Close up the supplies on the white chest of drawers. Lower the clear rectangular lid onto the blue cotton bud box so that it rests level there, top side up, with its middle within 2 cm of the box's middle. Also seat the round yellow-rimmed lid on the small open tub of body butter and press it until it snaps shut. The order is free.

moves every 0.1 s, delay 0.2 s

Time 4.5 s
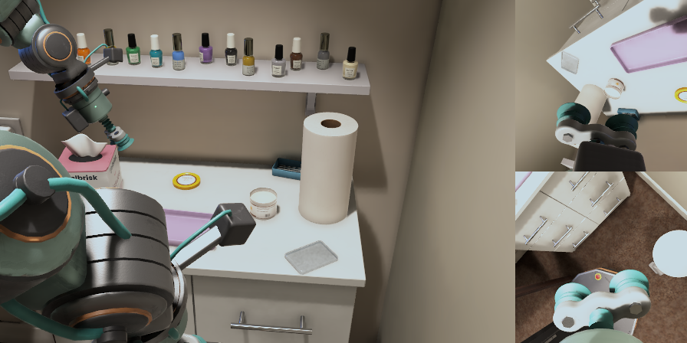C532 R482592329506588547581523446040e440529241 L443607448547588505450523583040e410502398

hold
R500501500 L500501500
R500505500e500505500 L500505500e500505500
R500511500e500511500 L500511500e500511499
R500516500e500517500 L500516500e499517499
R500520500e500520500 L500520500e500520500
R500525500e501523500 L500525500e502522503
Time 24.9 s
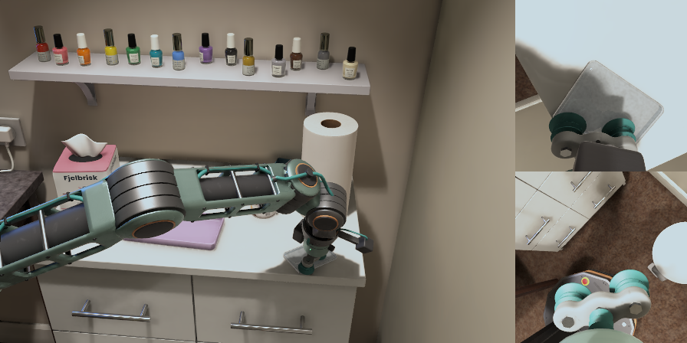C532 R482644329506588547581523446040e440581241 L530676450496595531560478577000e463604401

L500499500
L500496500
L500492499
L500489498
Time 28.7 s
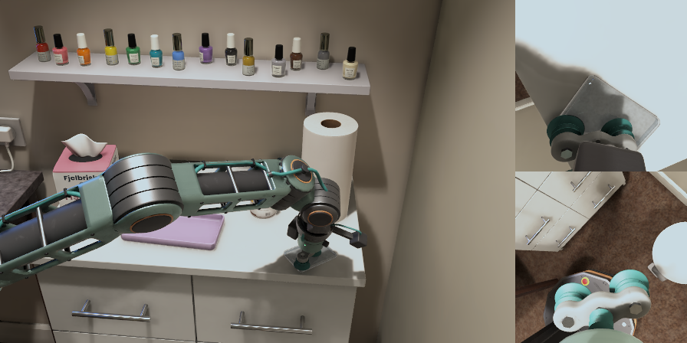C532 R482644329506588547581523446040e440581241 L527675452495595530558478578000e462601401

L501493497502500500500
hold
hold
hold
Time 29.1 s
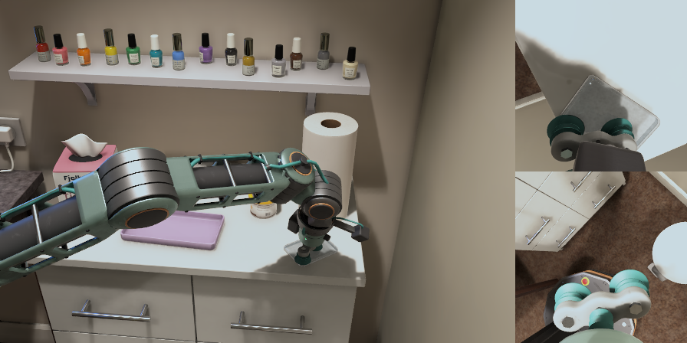C532 R482644329506588547581523446040e440581241 L528671451495595531558478578000e461599400

L497498504501502499500
L494495508502505498500
L485490515503508497500e495488488
L476486521503510495500e493484484
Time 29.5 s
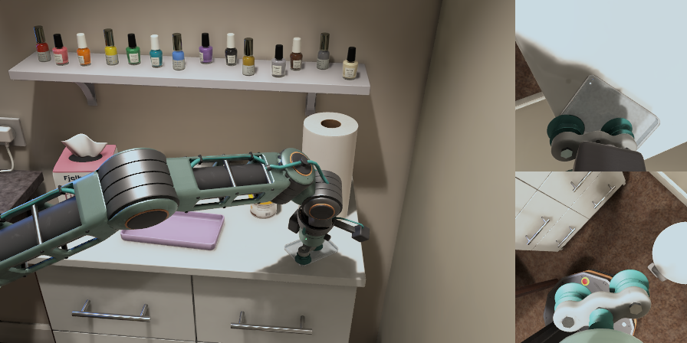C532 R482644329506588547581523446040e440581241 L527670452497595531560477577000e460598399

L469483527504512494500
L466482531505514494500
L466482534505514494500
L468483537505514494500
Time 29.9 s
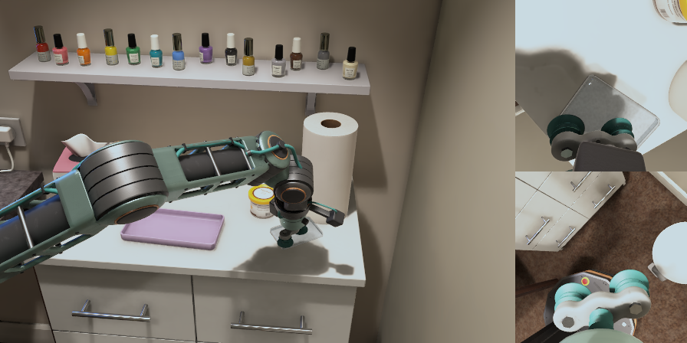C532 R482644329506588547581523446040e440581241 L518665460507594534568470567000e457592394

L472485542506513494500
L477487545507513494500e495494519
L486489548508513494500e497499527
L494493550509513494500e498503534
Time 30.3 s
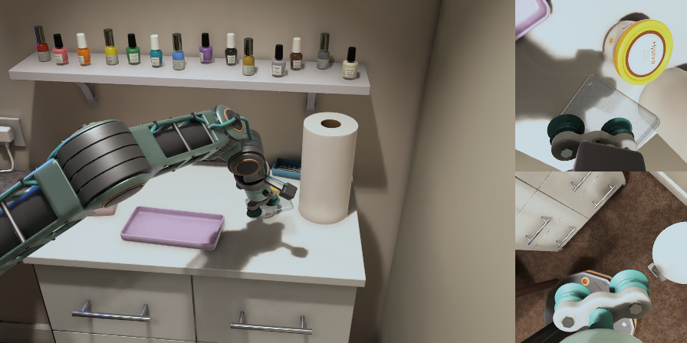C532 R482644329506588547581523446040e440581241 L503657478525589537577459548000e452584397

L504497550509513494500e500508539
L513500549509513493500e501514542
L521503547510513493500e502520542
L527506544511512493500e503525541
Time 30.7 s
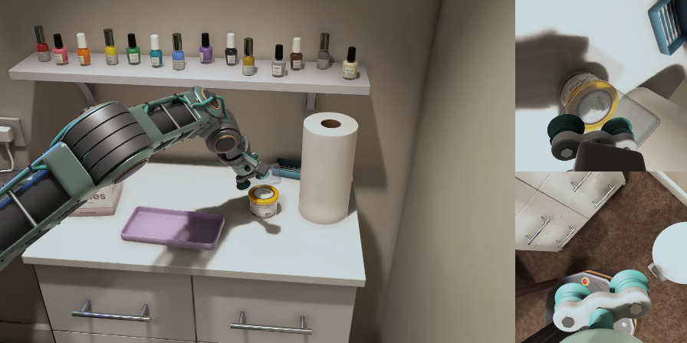C532 R482644329506588547581523446040e440581240 L501655496537584540581449530000e451586409

L531508540511512493500e503529540
L533509537511511493500e501532539
L530508532510510494500e499532534
L525507526509508494500e499529529
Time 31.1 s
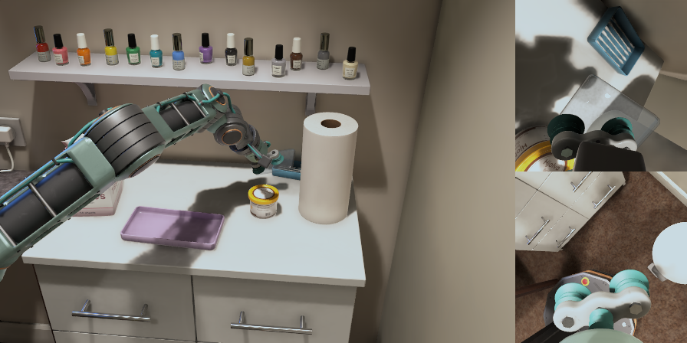C532 R482644329506588547581523446040e440581240 L512657515551574543580440507000e452596427

L516505517507506495500e499520520
L509502511505504496500e499513512
L504500505503502498500
hold
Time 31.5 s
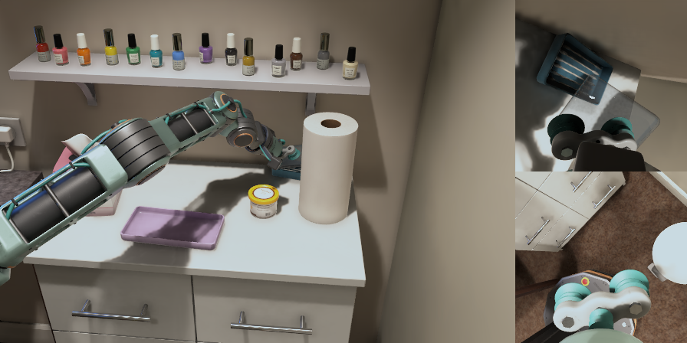C532 R482644329506588547581523446040e440581241 L522660527562565544576436489000e451608441

hold
hold
hold
L501500500500500498500e497495502
Le492490506
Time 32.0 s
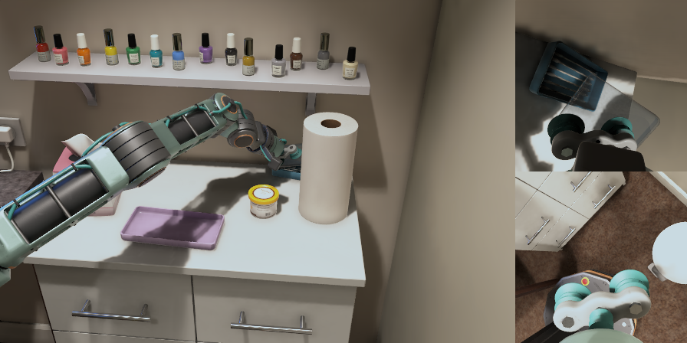C532 R482644329506588547581523446040e440581241 L523660528563564545575435487000e451609441

L500499501e487486509
L499499501e485486511
Le484487511
L499499501e484489512
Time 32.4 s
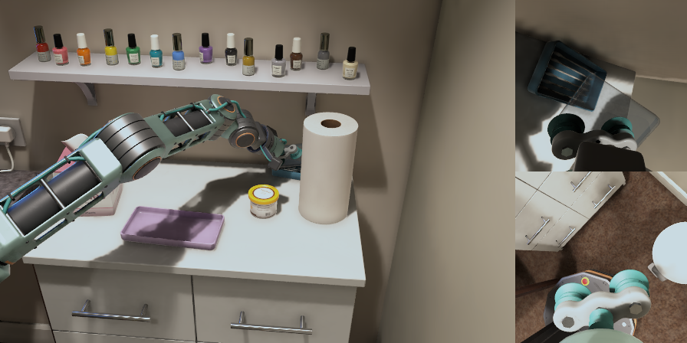C532 R482644329506588547581523446040e440581241 L523660528563563544574434487000e446604445

Le483491513
Le483494514
Le487497511
L500499500
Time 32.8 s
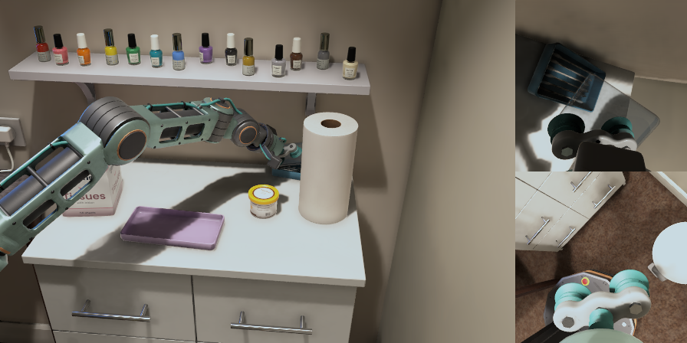C532 R482644329506588547581523446040e440581241 L523660528563564544575435487000e441601449

hold
hold
hold
L505505506501503495500
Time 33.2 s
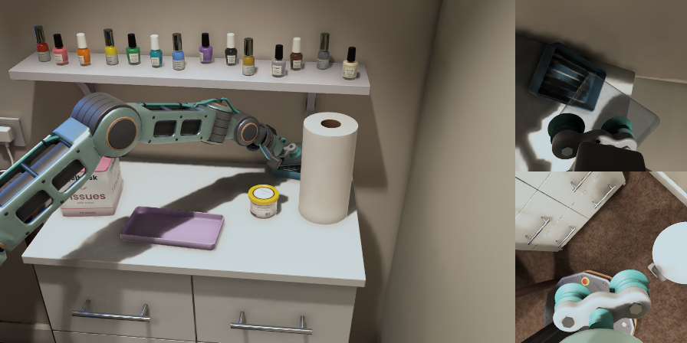C532 R482644329506588547581523446040e440581241 L523660528563564544575435487000e437600452

L510509511501505492500
L510511513501504494500
L507508510
L503504506
